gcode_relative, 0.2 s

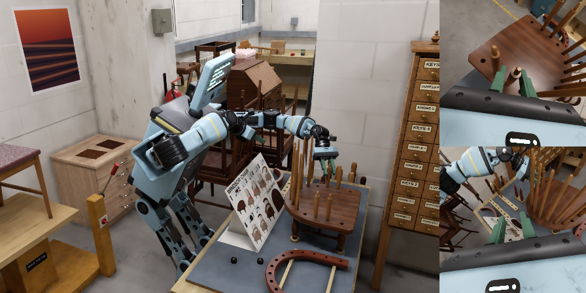R 445 -31 1187, 48 67 -57, 81 -59 -1, 30. L 734 117 1011, 39 -65 -65, -85 -52 1, 28. Base. Camera 890 -1379 1755, -40 83 -39, 91 42 -2

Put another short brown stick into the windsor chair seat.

T2 G91 G1 X0.0 Y0.0 Z0.0 A0.0 B0.0 C0.0 S32.9
